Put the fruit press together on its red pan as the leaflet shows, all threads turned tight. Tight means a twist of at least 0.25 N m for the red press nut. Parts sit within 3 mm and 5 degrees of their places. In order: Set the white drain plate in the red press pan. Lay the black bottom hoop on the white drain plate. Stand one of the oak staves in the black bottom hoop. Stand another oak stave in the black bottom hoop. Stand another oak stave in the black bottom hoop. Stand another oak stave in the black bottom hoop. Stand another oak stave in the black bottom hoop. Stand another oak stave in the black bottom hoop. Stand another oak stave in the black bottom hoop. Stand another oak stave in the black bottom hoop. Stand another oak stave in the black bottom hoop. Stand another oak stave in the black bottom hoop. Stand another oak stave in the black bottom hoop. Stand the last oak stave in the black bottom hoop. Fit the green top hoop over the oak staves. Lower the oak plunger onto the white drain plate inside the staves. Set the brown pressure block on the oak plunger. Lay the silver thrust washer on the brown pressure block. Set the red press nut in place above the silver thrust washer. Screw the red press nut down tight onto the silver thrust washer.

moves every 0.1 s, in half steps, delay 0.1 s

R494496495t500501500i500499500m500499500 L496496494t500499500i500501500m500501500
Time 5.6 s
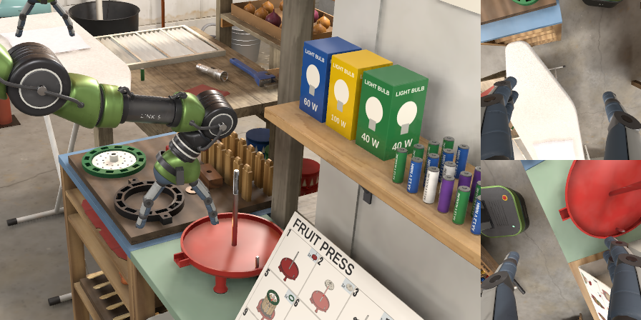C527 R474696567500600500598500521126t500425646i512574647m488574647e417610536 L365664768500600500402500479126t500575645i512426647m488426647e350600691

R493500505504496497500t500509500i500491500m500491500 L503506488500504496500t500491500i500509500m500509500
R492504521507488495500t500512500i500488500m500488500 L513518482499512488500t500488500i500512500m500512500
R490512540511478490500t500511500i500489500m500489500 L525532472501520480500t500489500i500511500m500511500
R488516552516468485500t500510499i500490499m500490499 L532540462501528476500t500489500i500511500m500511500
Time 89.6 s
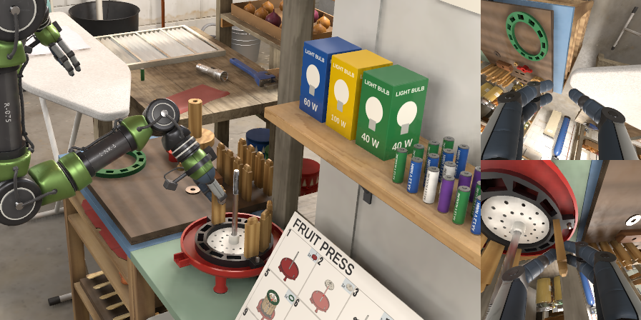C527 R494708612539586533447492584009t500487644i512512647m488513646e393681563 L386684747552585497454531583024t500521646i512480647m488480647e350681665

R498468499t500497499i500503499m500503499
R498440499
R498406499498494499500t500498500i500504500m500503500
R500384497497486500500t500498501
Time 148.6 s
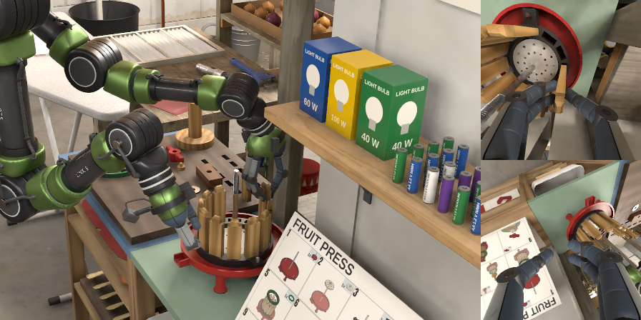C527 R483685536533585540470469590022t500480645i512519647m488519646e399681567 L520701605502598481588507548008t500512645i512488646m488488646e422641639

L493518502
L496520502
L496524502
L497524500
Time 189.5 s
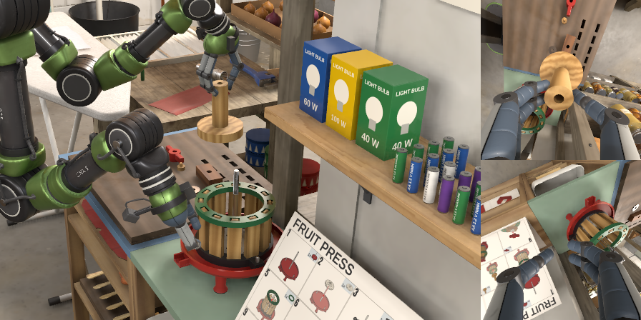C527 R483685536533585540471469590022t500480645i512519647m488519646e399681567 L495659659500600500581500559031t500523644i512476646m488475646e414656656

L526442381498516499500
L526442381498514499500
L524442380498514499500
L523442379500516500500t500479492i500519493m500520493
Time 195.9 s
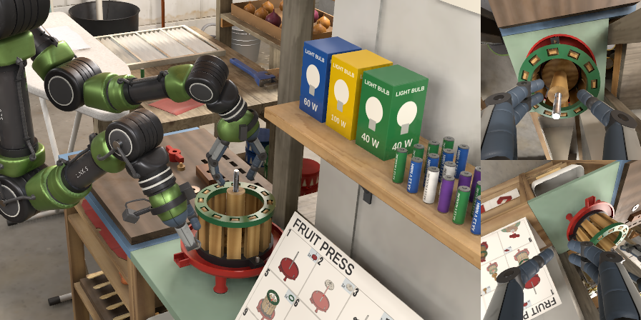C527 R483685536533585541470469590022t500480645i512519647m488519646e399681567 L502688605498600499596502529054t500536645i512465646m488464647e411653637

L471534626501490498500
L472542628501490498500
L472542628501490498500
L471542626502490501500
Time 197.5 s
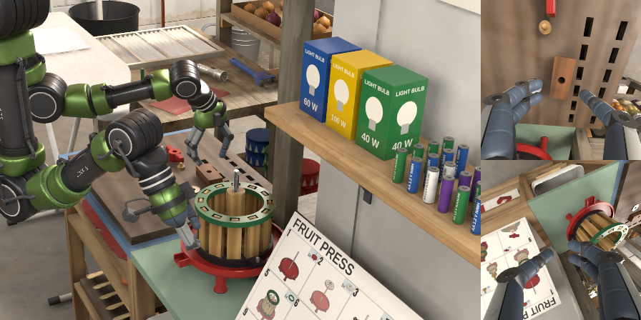C527 R483684536533585540470469590022t500480645i512519647m488519646e399681567 L486720682500600500587500550057t500538646i512464646m488464647e385674668

L497524500500498500500
L498514499
hold
hold
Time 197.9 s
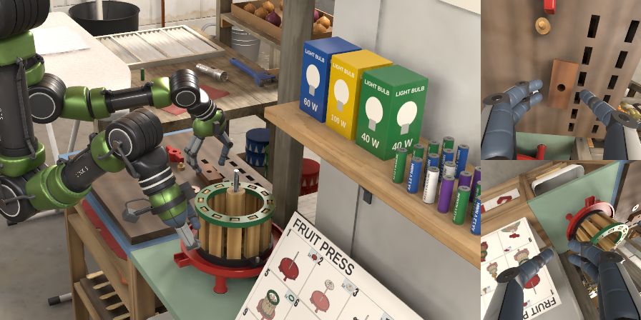C527 R483684536533585540470469590022t500480645i512519647m488519646e399681567 L486724682500600500586500551057t500538646i512464646m488464647e385674668

hold
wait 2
L497518503
L497536503
L497542503
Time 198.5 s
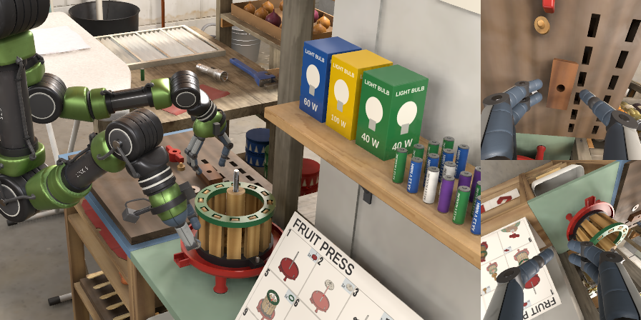C527 R483684536533585540470469590022t500480645i512519647m488519646e399681567 L486727683500600500586500550057t500538646i512464646m488464647e385674668

L497532500
L497518500
L497510500
hold
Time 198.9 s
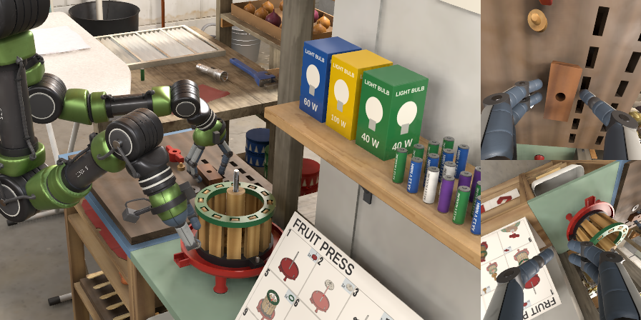C527 R483684536533585540470469590022t500480645i512519647m488519646e399681567 L486731683500600500586500551057t500538646i512464646m488464647e385674668

hold
hold
Lt500496500i500504500m500504500
L497496500t500488500i500511500m500512500
Lt500492498i500506499m500506499
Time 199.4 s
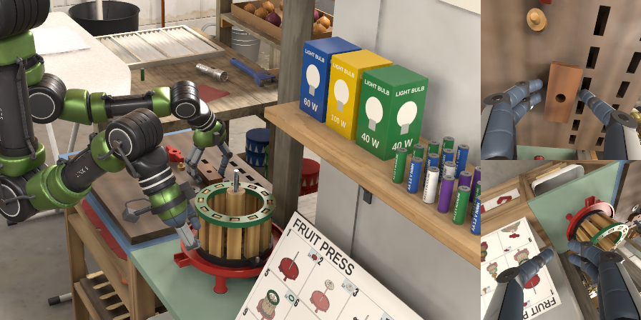C527 R483684536533585540470469590022t500480645i512519647m488519646e399681567 L486731683500600500586500551049t500534646i512468646m488467647e385674668

L497498500t500497500i500502501m500502500
Lt500496500i500504500m500504500
L499498502
L500478500t500496499i500503499m500503499
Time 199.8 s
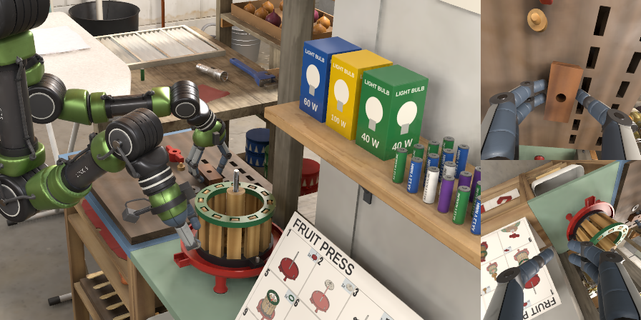C527 R483684536533585540470469590022t500480645i512519647m488519646e399681567 L486731683500600500586500551038t500528646i512473646m488472647e385674668

L500456497t500485495i500510497m500511497
L503436477t500476490i500518494m500519493
L507426454m500520494
L511420426500498500500t500479492i500518495
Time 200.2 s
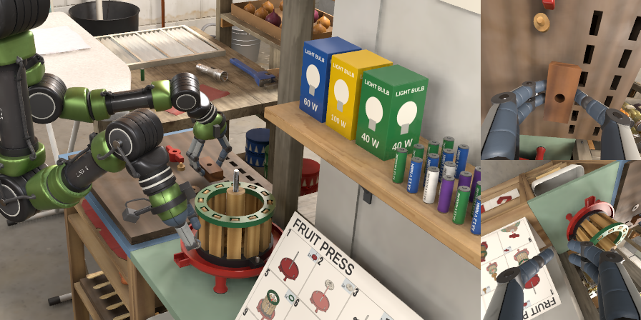C527 R483684536533585540470469590022t500480645i512519647m488519646e399681567 L487723680500600500586500551034t500525644i512474646m488473646e386674667

L514420411t500480493
L517420400500498500500
L519422399500498500500
L517422397
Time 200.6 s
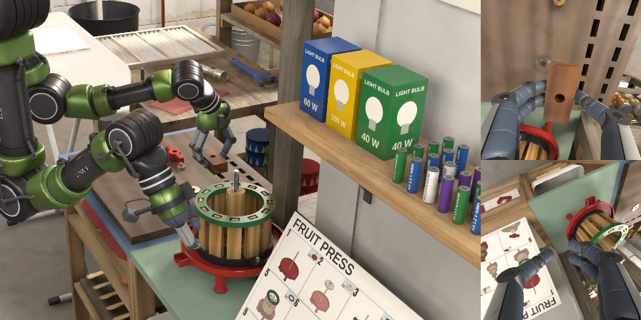C527 R483685536533585540471469590022t500480645i512519647m488519646e399681567 L490709664500600500586500552034t500525644i512474646m488473646e391672662

L517422397500498500500t500481494i500517496m500519495
L517420397500498500500
L517422397t500482494i500516495m500518495
L517422397499498502500i500515495m500517495
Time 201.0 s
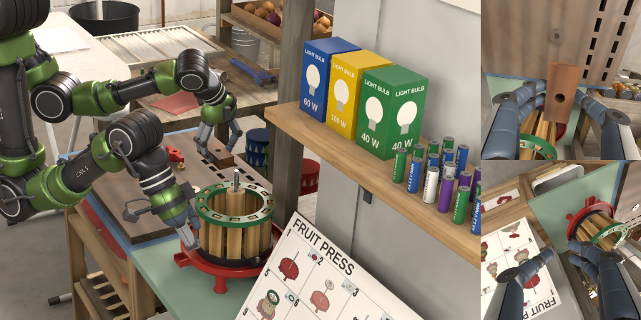C527 R483685536533585540470469590022t500480645i512519647m488519646e399681567 L494696646500600500585500553034t500525644i512475646m488473646e398667655

L517422397499498502500t500483495i500514496
L517420397t500484495m500516496
L517420397500498500500
L517420397500496500500i500513496m500515496
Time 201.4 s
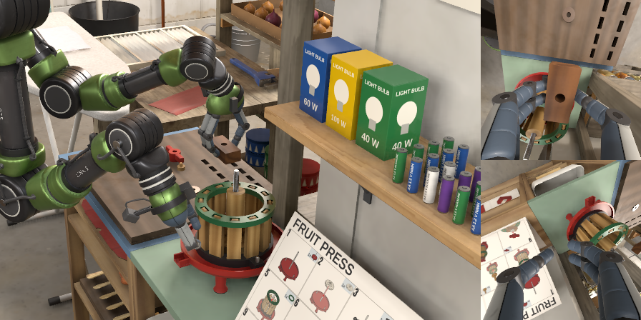C527 R483685536533585540471469590022t500480645i512519647m488519646e399681567 L497683628500600500584500554035t500525644i512475646m488473646e407659646

L517422397
L517422397t500485496
L517424397498498499500
L517436395m500514496
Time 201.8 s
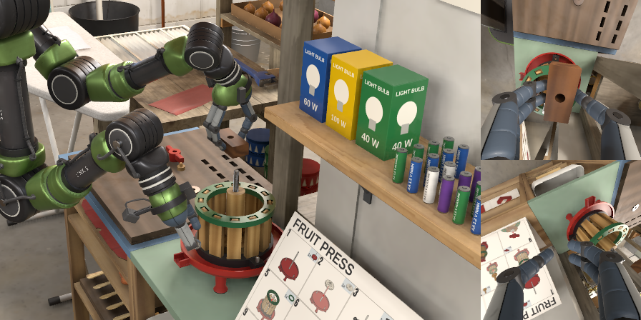C527 R483685536533585540471469590022t500480645i512519647m488519646e399681567 L501670610499600500584500555035t500526645i512475646m488473646e415648635

L517458397498496499500i500512497
L511502426
L505540463
L498554490
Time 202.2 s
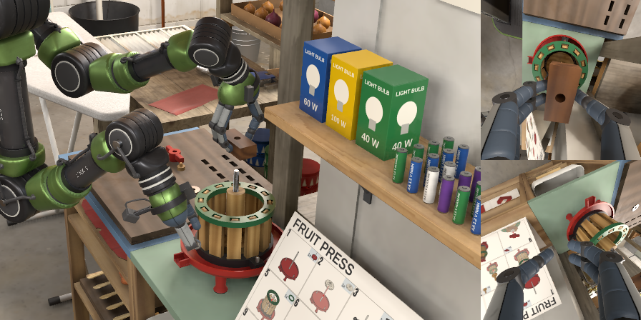C527 R483685536533585540470469590022t500480645i512519647m488519646e399681567 L503668596500600500583500556035t500526645i512475646m488473646e418640627

L496542502
L497522503t500486496i500511497m500513496
L496512502
hold
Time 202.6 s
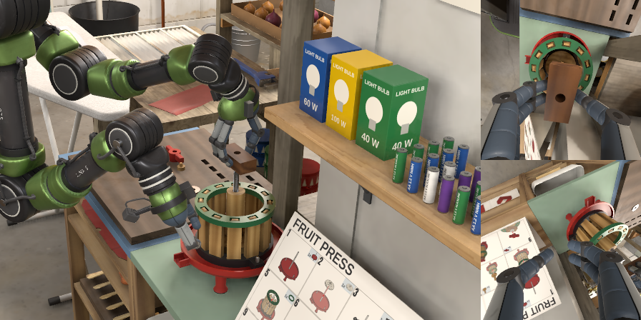C527 R483684536533585540470469590022t500480645i512519647m488519646e399681567 L503674596500600500583500556035t500526645i512475646m488473646e417642628

hold
L497498500
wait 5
L497502503500502503500
L497506503501504506500
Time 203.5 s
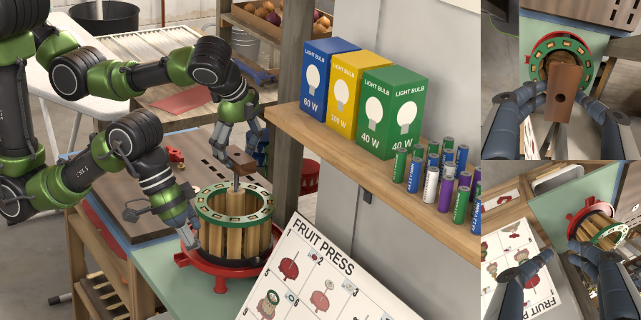C527 R483685536533585540470469590022t500480645i512519647m488519646e399681567 L503674596500600500583500556035t500526645i512475646m488473646e417642628

L497510503
L497512503
L496516502500502500500
L496520502
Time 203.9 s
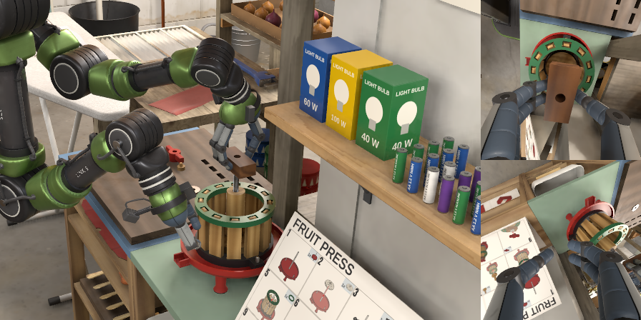C527 R483685536533585540470469590022t500480645i512519647m488519646e399681567 L503676596497600500584502555035t500526645i512475646m488473646e417642628

L497528500
L497536500
L497542500
L496544502
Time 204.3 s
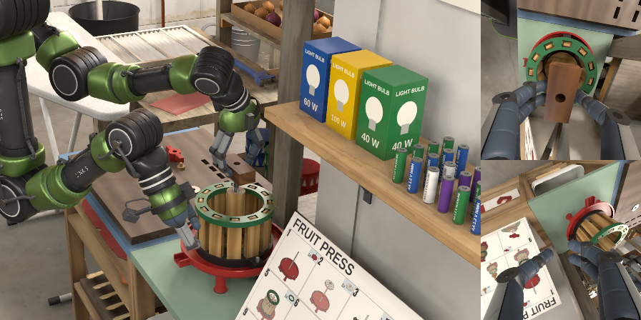C527 R483684536533585540470469590022t500480645i512519647m488519646e399681567 L503682596497600500584502554035t500526645i512475646m488473646e416643629

L497538500
L496530502
L497518500
L497510500
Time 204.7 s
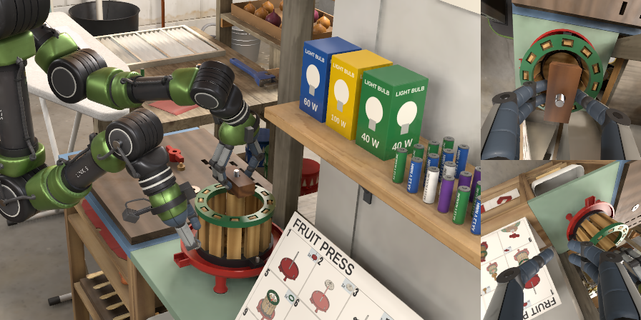C527 R483685536533585540470469590022t500480645i512519647m488519646e399681567 L503688596497600500584502554035t500526645i512475646m488473646e415644629

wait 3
Lt500489497i500509497m500510497
L496496502t500496499i500503499m500503499
Lt500501500i500499500m500499500
L496490502t500502500i500498500m500498500
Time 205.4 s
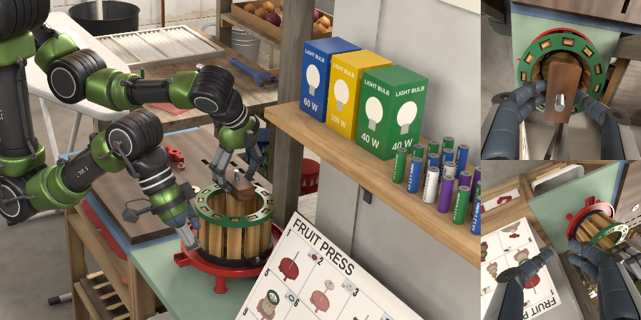C527 R483685536533585540470469590022t500480645i512519647m488519646e399681567 L503689596497600500584502554037t500527645i512474646m488472646e415644629

L496472502t500503500i500497500m500497500
L497450500t500504500i500496500m500496500
L497436500t500508500i500492500m500493500
L497438500
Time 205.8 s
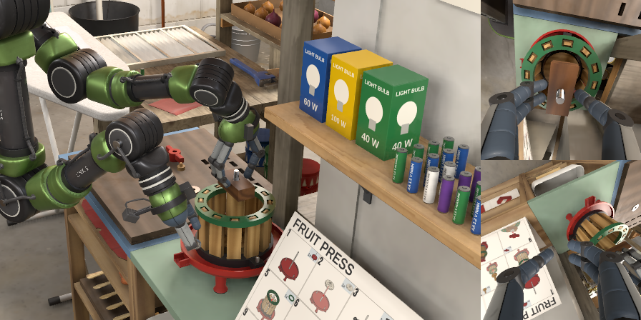C527 R483684536533585540470469590022t500480645i512519647m488519646e399681567 L503683596498600500584502554046t500532645i512469646m488468646e416643629

L497452500
L499466502
L499480502
L497488503
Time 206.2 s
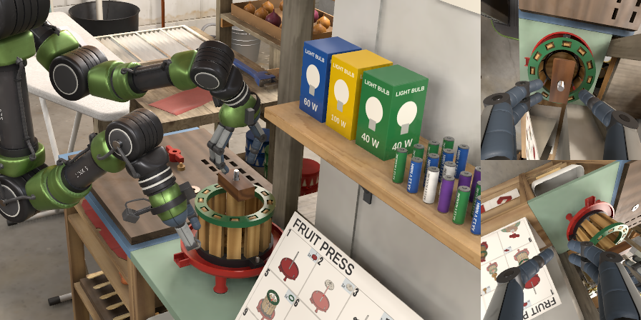C527 R483685536533585540470469590022t500480645i512519647m488519646e399681567 L504676596498600500584502554055t500536645i512465646m488464646e417641628

L496494502
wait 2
Lt500501501
Lt500507502i500494502m500494502
Lt500518503i500482503m500482503
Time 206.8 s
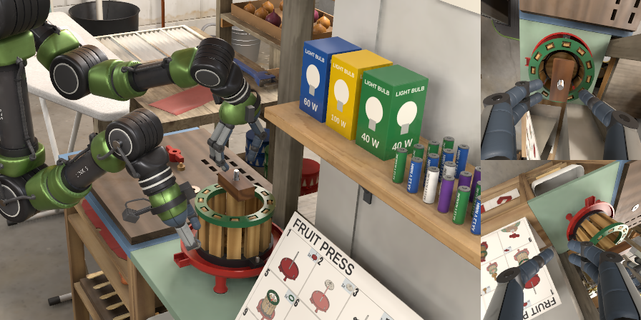C527 R483685536533585540470469590022t500480645i512519647m488519646e399681567 L503676596497600500584502554056t500537645i512464646m488464646e417641628

Lt500530502i500472502m500470502
Lt500529499i500472499m500470499
Lt500521497i500479497m500479497
Li500488497
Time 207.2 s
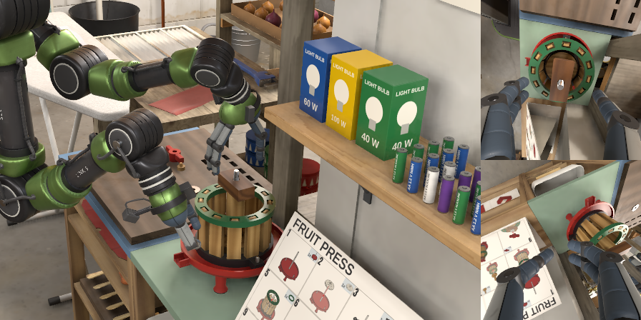C527 R483685536533585540470469590022t500480645i512519647m488519646e399681567 L503676596497600500584502554117t500568647i512435649m488433649e417641628

hold
hold
L488492524500496500500t500496500i500504500m500503500
L479492547500492500500t500488500i500513500m500511500
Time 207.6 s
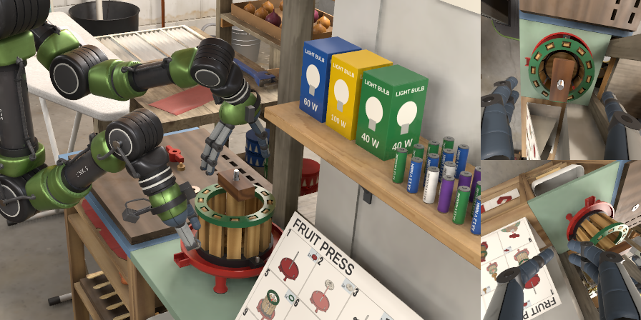C527 R483685536533585540470469590022t500480645i512519647m488519646e399681567 L503676596497600500584502554126t500574646i512427646m488427647e417642628

L468508580501490498500m500511500
L460532599501492498500t500490499i500511499m500510499
L455552611501492498500t500490499i500512500m500510499
L453560614500492500500t500489500i500512500m500510500
